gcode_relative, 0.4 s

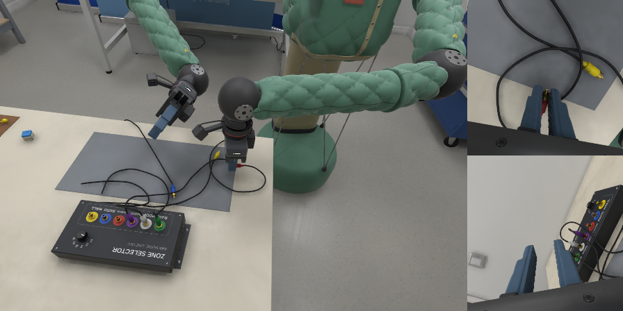R 669 -648 156, 94 -33 0, -19 -54 -82, 24. L 672 -474 36, 0 -2 -100, -100 0 0, 10. Camera 1092 -519 556, -65 7 -75, 5 100 5

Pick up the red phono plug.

T1 G91 G1 X0.1 Y0.0 Z0.3
T2 G91 G1 X18.3 Y-4.6 Z38.1 A-3.6 B6.3 C33.6 S0.4
